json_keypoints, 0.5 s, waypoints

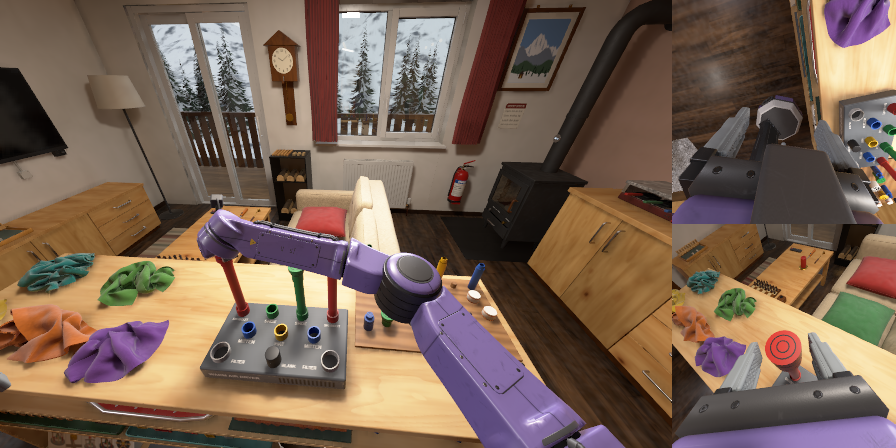R 671 151 339, 72 31 -62, 40 -92 0, 66. L 381 464 330, 0 0 -100, 72 -69 0, 94. Base. Camera 137 -23 711, 81 -22 -54, -26 -97 0
{"right": {"points": [584.8, 113.7, 413.6, 654.2, 190.7, 339.6, 688.3, 112.2, 339.4]}, "left": {"points": [381.6, 464.2, 450.2, 422.5, 425.1, 330.0, 340.0, 503.7, 330.4]}, "base": [0.0, 0.0, 0.000]}

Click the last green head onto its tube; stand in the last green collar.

{"right": {"points": [541.2, 68.9, 438.4, 610.9, 145.4, 364.1, 644.8, 66.8, 364.4]}, "left": {"points": [380.9, 464.2, 450.6, 421.9, 425.2, 330.4, 339.4, 503.8, 330.8]}, "base": [0.5, 0.0, -0.001]}
